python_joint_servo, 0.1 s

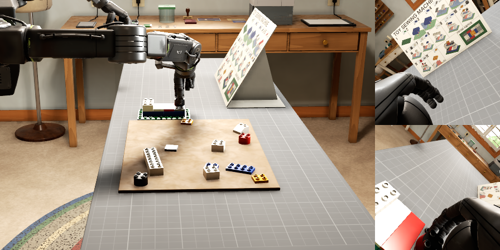R joints 90 17 -104 66 118 -46 -38, 598 18 54, 0 0 -100, 26 96 0, 24, tips 13 16 104, 20 54 105, 5 52 105, -9 36 47, -18 35 43. L joints 123 81 -110 119 77 -69 41, 483 340 202, 0 0 -100, -100 1 0, 44, tips 13 -11 104, 20 -67 105, 5 -67 105, -9 -34 55, -18 -32 50. Torso joints 639. Base. Camera 75 -1644 565, 30 90 -32, 95 -31 0
right.servo_j([1.570, 0.302, -1.808, 1.156, 2.056, -0.794, -0.656])
right.gripper.move(0.024)
right.move_thumb(0.013, 0.016, 0.104)
right.move_index(0.020, 0.054, 0.105)
right.move_middle(0.005, 0.052, 0.105)
right.move_ring(-0.009, 0.036, 0.047)
right.move_little(-0.018, 0.035, 0.043)
left.servo_j([2.139, 1.408, -1.913, 2.080, 1.350, -1.209, 0.711])
left.gripper.move(0.044)
left.move_thumb(0.013, -0.011, 0.104)
left.move_index(0.020, -0.067, 0.105)
left.move_middle(0.005, -0.067, 0.105)
left.move_ring(-0.009, -0.034, 0.055)
left.move_little(-0.018, -0.032, 0.050)
torso.move(0.639)
base.move(0.000, 0.000, 0.000)

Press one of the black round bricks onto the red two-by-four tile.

right.servo_j([1.564, 0.295, -1.802, 1.135, 2.060, -0.802, -0.669])
right.gripper.move(0.009)
right.move_thumb(0.016, 0.044, 0.096)
right.move_index(0.018, 0.039, 0.100)
right.move_middle(0.004, 0.038, 0.098)
left.move_little(-0.018, -0.033, 0.049)
